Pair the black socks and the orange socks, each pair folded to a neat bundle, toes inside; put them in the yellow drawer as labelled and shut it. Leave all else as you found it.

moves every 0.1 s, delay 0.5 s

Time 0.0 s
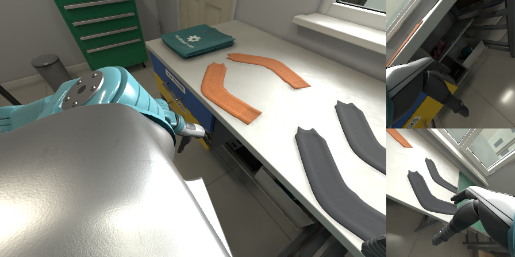C551 R563554258500600500594500533096t515488623i521606624m504606625e579500188 L502631335500600500406500467096t515512623i521394624m504394625e411570308 E571551

hold
E492500
E471501
E440501
E408502
E381502
E362503
E354503
E357503
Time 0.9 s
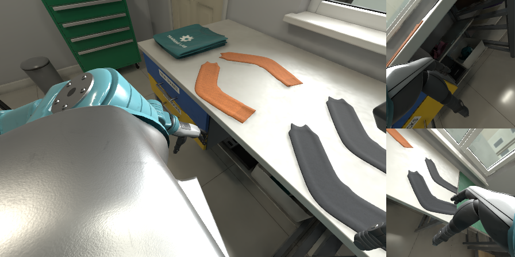C551 R561554262500600500592500539096t515488623i521606624m504606625e582500194 L495631335500600500408500461096t515512623i521394624m504394625e406570301 E567551

E371502
E395502
E427501
hold
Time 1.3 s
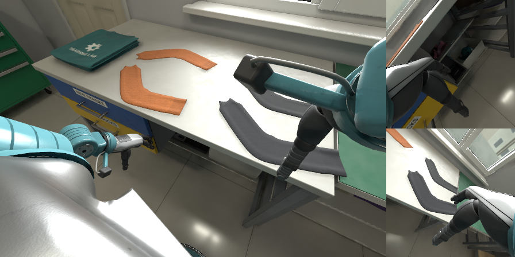C551 R538554288500600500560500580096t515488623i521606624m504606625e590500240 L444631318500600500440500420096t515512623i521394624m504394625e383570244 E537551

hold
hold
hold
hold
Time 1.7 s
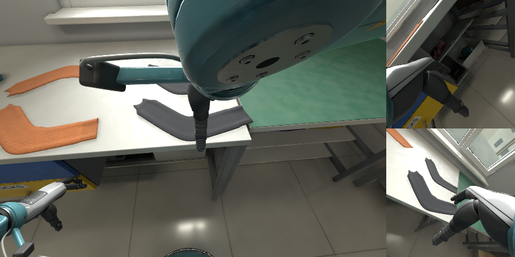C552 R503554299500600500509500600096t515488623i521606624m504606625e573500285 L407631275500600500491500400096t515512623i521394624m504394625e394570181 E505552

hold
hold
Le505505499
Le517517498
Le528527498
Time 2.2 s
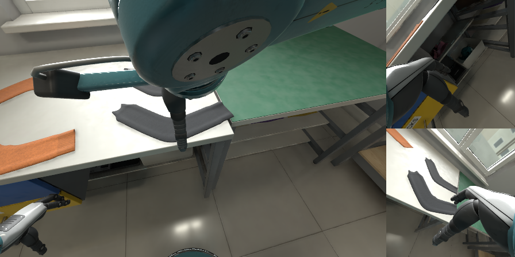C552 R497554299500600500500500600096t515488623i521606624m504606625e567500292 L404631266500600500500500400096t515512623i521394624m504394625e399570171 E500552

Le534532501
Le536532504
Le537532508
Rt500502501i500498501m500497500 L501499501501501500500t500498501i500502501m500503500e534528510
Rt500508501i500492501m500492500 L506492504509508498500t500492501i500508501m500508500e522510499
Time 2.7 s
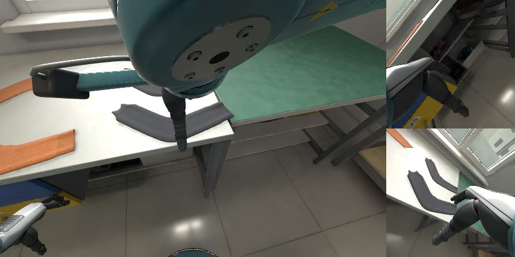C552 R497554299500600500500500600096t515488623i521606624m504606625e568500291 L404631266500600500500500400096t515512623i521394624m504394625e403572171 E500552

Rt500511501i500489501m500488500 L511484507519515496500t500489501i500511501m500512500e507489488
Rt500512500i500488500m500488500 L512479507525519495500t500488500i500512500m500512500e498479482
Rt500512500i500489500m500488500 L511476507526520495500t500488500i500511500m500512500e495483487
Rt500505500i500499500m500497500 L508470507525518494500t500495500i500501500m500503500e495493497
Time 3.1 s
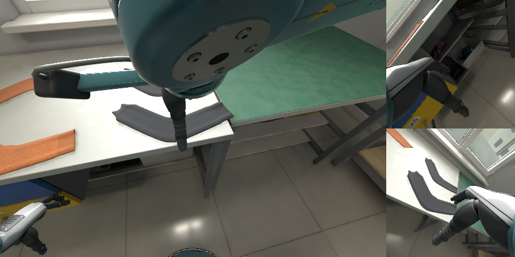C552 R497554299500600500500500600096t515488623i521606624m504606625e567500292 L404631266500600501500501400096t515512623i521394624m504394625e418586172 E500552

Rt500509500i500495500m500496500 L507463507523517492500t500491500i500505500m500504500e495502503
Rt500503500i500498500 L504452504521517490500t500497500i500502500e491507509
Rt500504500i500496500m500495500 L502444503521518489500t500496500i500504500m500505500e486510514
Rt500503500m500499500 L502443508521518488500t500497500m500501500
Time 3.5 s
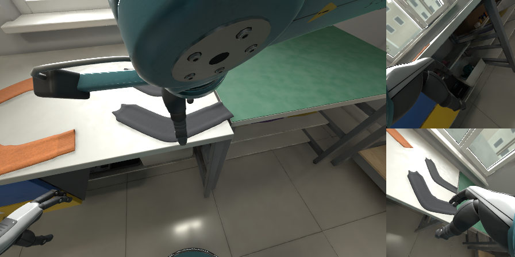C552 R496554299500600500500500600075t515501624i521592625m504592625e567500292 L408624270508596527479528406076t515499624i521408625m504408625e423585169 E500552

Rt500513500i500492500m500496500 L504448518518516489500t500487500i500508500m500504500
Rt500501500i500499500m500498500 L509462535506505496500t499500500i500501500m500502500
Rt500497500i500499500 L515476550494494503500t500503500i500501500e455489521
L518486555489488506500t500506500
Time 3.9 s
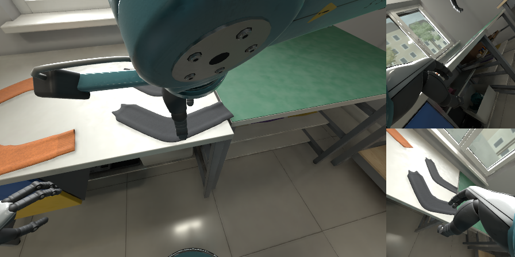C552 R497554299500600500500500600063t515509624i521587626m504587625e567500292 L411606273529580552464559428063t515491624i521413626m504413625e420584169 E500552

L518493555489488506500
L518496552491489505500e442468545
L518496548493490505500e461489555
L516495545493491505500e478506562
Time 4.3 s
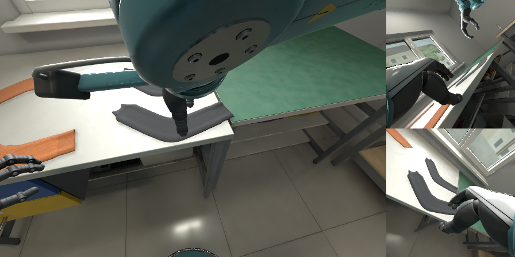C552 R497554299500600500500500600053t515515624i521583626m504584625e568500292 L414586284543568559461573444054t515486625i521417626m504416625e409589179 E500552

L512495540491490505500
L510496536490490504500
L509496534490490504500
L508497531489491503500
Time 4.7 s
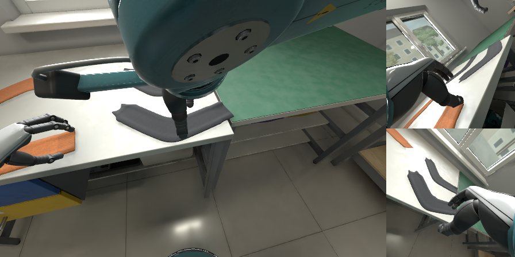C552 R497554299500600500500500600057t515511624i521583626m504584625e568500292 L421584306529580553465560428058t515489625i521417626m504416625e384576193 E500552

L506497527489491503500
L505497524488491503500e504492549
L505497523488491502500e512499549
L506497524488491502500
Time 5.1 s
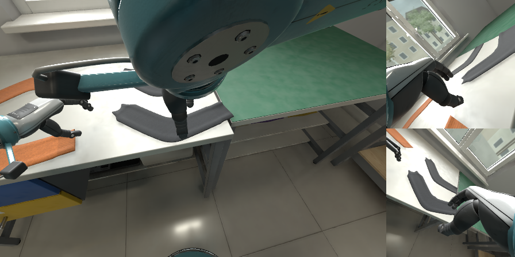C552 R497554299500600500500500600057t515511624i521583626m504584625e567500292 L426583323517588545472548417058t515489625i521417626m504416625e375576220 E500552

L509496531484490503500
L512495538480488504500
L511495532484490503500
L507496519490494502500
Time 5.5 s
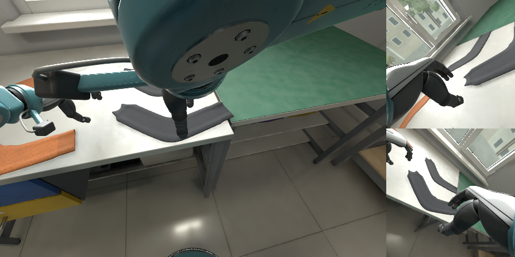C552 R497554299500600500500500600057t515511624i521583626m504584625e567500292 L428582334508595530482531407058t515489625i521417626m504416625e374570243 E500552

L502498508496497501500
L500499503499499501500
hold
hold
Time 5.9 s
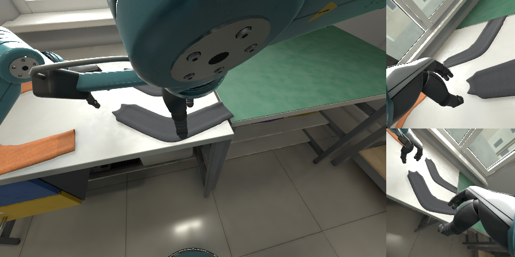C552 R496554299500600500500500600057t515511624i521583626m504584625e567500291 L432581346502600506496506400058t515489625i521417626m504416625e386571268 E500552

hold
B501504501
B502512501
B502522502
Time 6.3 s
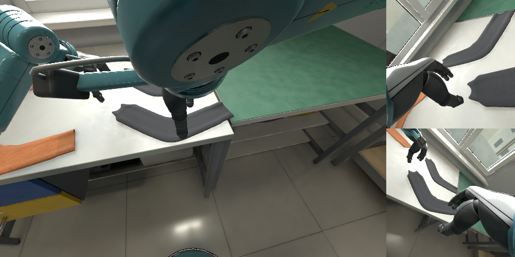C552 R497554299500600500500500600057t515511624i521583626m504584625e567500292 L433580349500600499500499400058t515489625i521417626m504416625e393569277 E500552

B503531504
B505540505
B506547505
B507553506
B507557507
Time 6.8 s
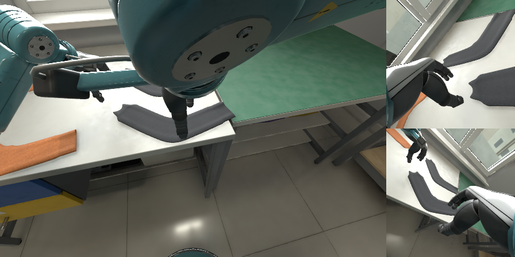C552 R496554299500600500500500600057t515511624i521583626m504584625e567500292 L433580349500600500500500400058t515489625i521417626m504416625e392569277 E500552

B507561508
L500500500 B507564508
B508566508
B508566507
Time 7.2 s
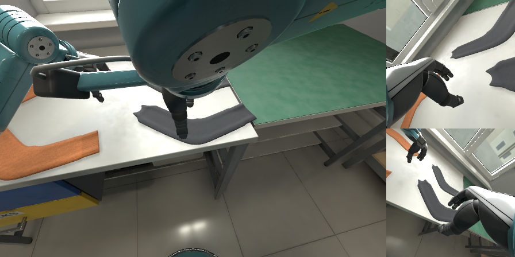C552 R496554299500600500500500600057t515511624i521583626m504584625e567500291 L433580349500600500500500400058t515489625i521417626m504416625e393569277 E500552

B508565507
B508562507
B507558507
B506552507
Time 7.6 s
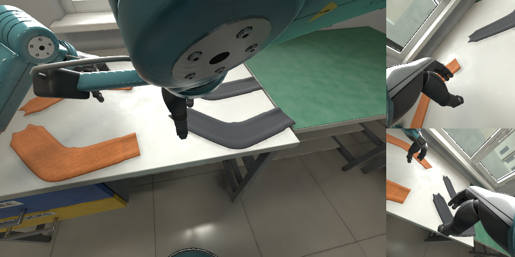C552 R496554299500600500500500600057t515511624i521583626m504584625e567500292 L433580349500600500500500400058t515489625i521417626m504416625e393569277 E500552

B505546506
B505539505
B504531503
B503523502
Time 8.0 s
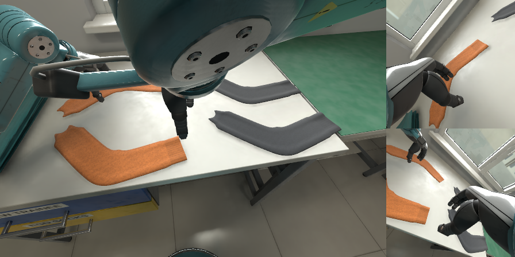C552 R497554299500600500500500600057t515511624i521583626m504584625e568500292 L433580349500600500500500400058t515489625i521417626m504416625e393569277 E500552

B502514502
hold
hold
hold
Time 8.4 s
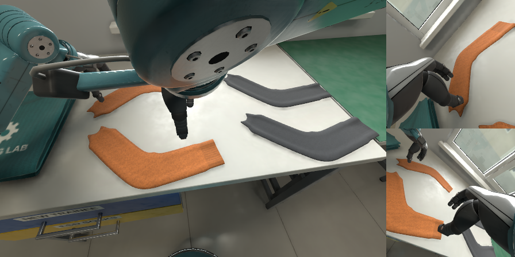C552 R497554299500600500500500600057t515511624i521583626m504584625e568500292 L433580349500600500500500400058t515489625i521417626m504416625e393569277 E500552

hold
hold
hold
hold
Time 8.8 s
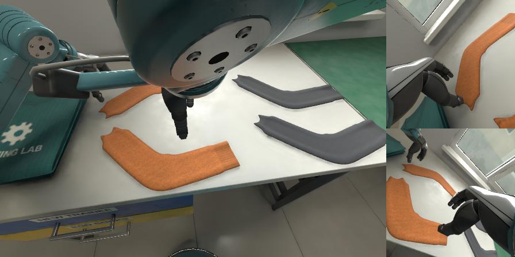C552 R497554299500600500500500600057t515511624i521583626m504584625e568500291 L433580349500600500500500400058t515489625i521417626m504416625e393569277 E500552

hold
R497502500498501502500
R493504499494502505500
R489506498491503508500e502507504
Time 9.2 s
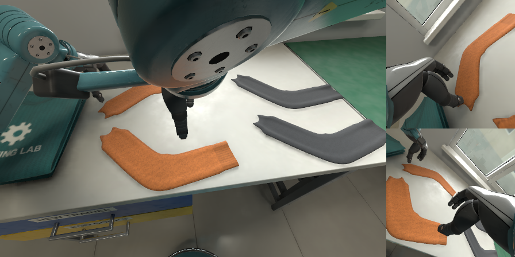C552 R497554299500600500500500600057t515511624i521583626m504584625e568500292 L433580349500600500500500400058t515489625i521417626m504416625e393569277 E500552

R485508497488504512500e504510505
R480509497484506515500e505516508
R475508497480508519500e504520509
R471506499476510522500e506522509
R468502501473513525500e507525509
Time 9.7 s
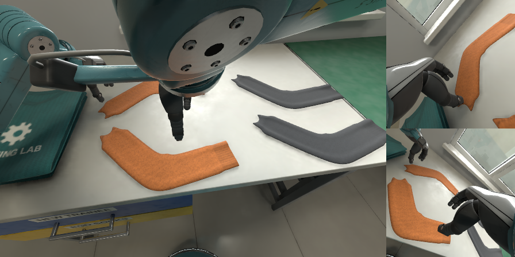C552 R494555298495600494502506600057t515511624i521583626m504584625e568501292 L433580349500600500500500400058t515489625i521417626m504416625e393569277 E500552

R466498506470516527500e507531510
R464494513468519530500e508533509
R466490523465523532500e509537508
R470485536463527533500e510540506
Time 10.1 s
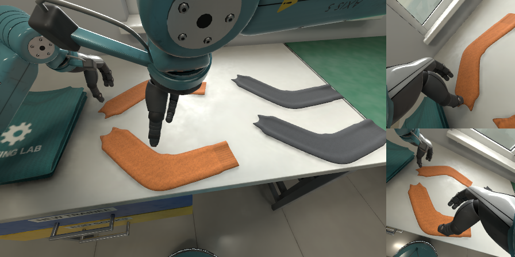C552 R484558296470591471507532595057t515511624i521583626m504584625e569507295 L433580349500600500500500400058t515489625i521417626m504416625e393569277 E500552

R477485551461530534500e510542504
R488489568459534535500e511544501
R503498584458538535500e512546498
R521510597457542535500e512547495
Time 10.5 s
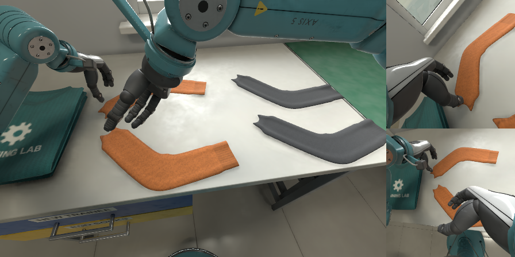C552 R467555299430551451506573568057t515511624i521583626m504584625e572520299 L433580349500600500500500400058t515489625i521417626m504416625e393569277 E500552

R542528605457545534500e512548491
R552533599458545535500e508542490
R535497571460537541500e495521496
R510458542462527547500
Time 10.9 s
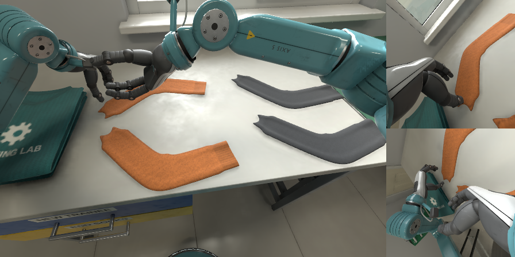C552 R458547324403485481481597518057t515511624i521583626m504584625e576537301 L433580349500600500500500400058t515489625i521417626m504416625e393569277 E500552

R499446527461521549500
R500460522459519548500
R502477518458518545500
R501489511457516542500
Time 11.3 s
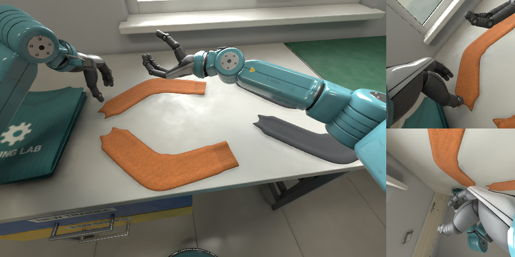C552 R476555368434452558435575487057t515511624i521583626m504584625e579557298 L433580349500600500500500400058t515489625i521417626m504416625e393569277 E500552

R506498510456518541500e476491503
R518511514456522542500e478494502
R526524514458525541500e481499500
R526531508460526538500e483502499
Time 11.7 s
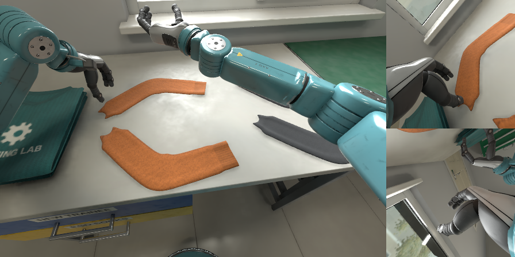C552 R479538382489473596401505490057t515511624i521583626m504584625e571555300 L433580349500600500500500400058t515489625i521417626m504416625e393569277 E500552

R520533499462525534500e484502499
R514535491464524531500e485502499
R510533486467522526500e487502498
R513533485472521519500e490504498
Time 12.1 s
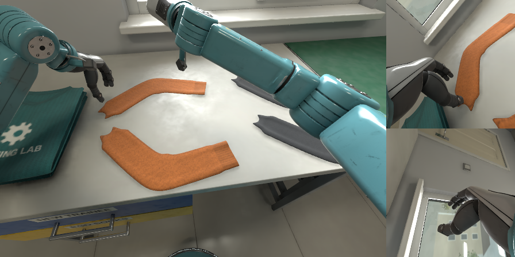C552 R485542387514539591419452533057t515511624i521583626m504584625e561552301 L433580349500600500500500400058t515489625i521417626m504416625e393569277 E500552

R518535487477521512500e495506498
R521534489481519507500
R519528489484516504500
R514522489487513503500
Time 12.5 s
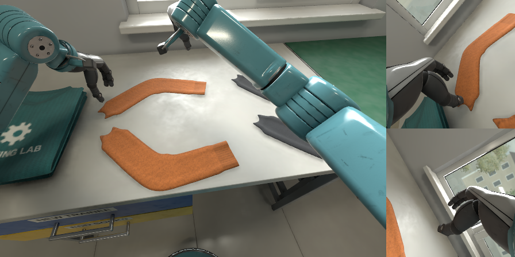C552 R493558384509586550465456583057t515511624i521583626m504584625e554553301 L433580349500600500500500400058t515489625i521417626m504416625e393569277 E500552

R510516492491509502500
R507510495494506501500
R504505497
R500501499499501500500
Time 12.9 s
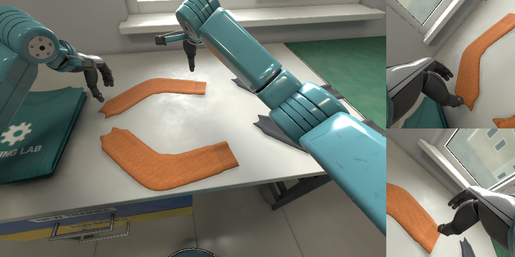C552 R500573378502598517498483598057t515511624i521583626m504584625e551555300 L433580349500600500500500400058t515489625i521417626m504416625e393569277 E500552

hold
hold
R500500500
R501504499 L501503500500495500500
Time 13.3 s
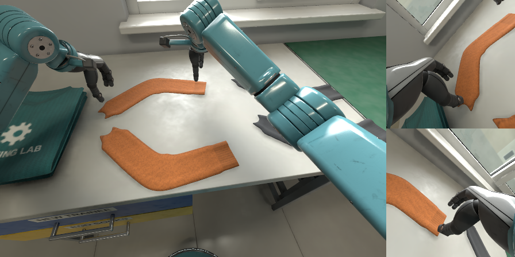C552 R504579374500600505510495599057t515511624i521583626m504584625e551557300 L433580349500600500500500400058t515489625i521417626m504416625e393569277 E500552

R503512498e509505500 L503508499501483500500
R505520497e513508499 L506513497502473501500
R506523497e512512498 L508515497502468501500
R505521496 L507515497502467501500
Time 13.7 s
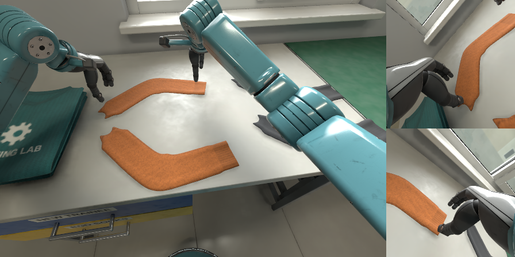C552 R504579374500600504511496599057t515511624i521583626m504584625e551557300 L433580349500600500500500400058t515489625i521417626m504416625e393569277 E500552

R504516497 L506514498502470501500
R502509499 L507512498501473501500e511490513
R501504500 L506510498501478501500e497472513
R501501500 L502507499501484501500e492468511
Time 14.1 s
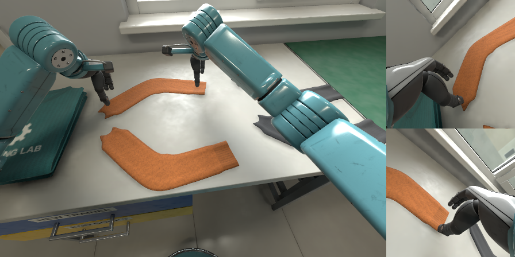C552 R505585373501600505511495599057t515511624i521583626m504584625e554559299 L435584349499600501528501404058t515489625i521417626m504416625e396571278 E500552

L500504499500491500500e495480506
L500501500500496499500e498492502
L500500500
hold
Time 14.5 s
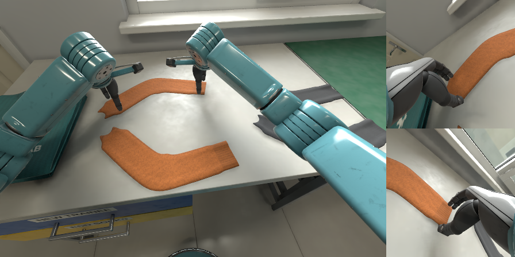C552 R507591372500600505511495599057t515511624i521583626m504584625e557564298 L438589348497600503565504424058t515490625i521417626m504416625e404573283 E500552

hold
R499502500 L500502500
R499504500 L500504500
R499506500 L500506500
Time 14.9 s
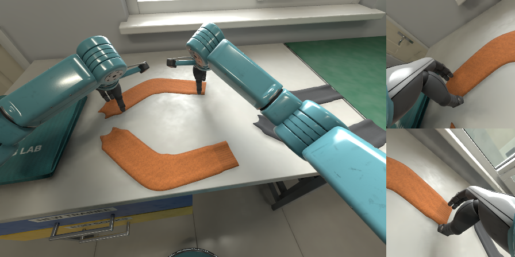C552 R507591372500600505511495599057t515511624i521583626m504584625e557564298 L438591348497600503574505433058t515490625i521417626m504416625e402564286 E500552

R500506500 L499506500
R500506499 L499506500
R499506500 L499506500
R499506500 L500506500
R499505500 L500504500
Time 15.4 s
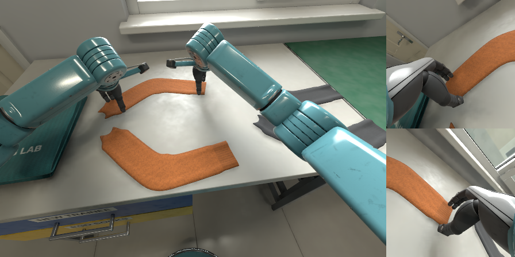C552 R507592372500600504511496599057t515511624i521583626m504584625e557564298 L438592348497600503574504432058t515490625i521417626m504416625e401564286 E500552

R500503500 L500503500
R500503500 L500503500
R500503500 L500503500
R500504500 L500504500
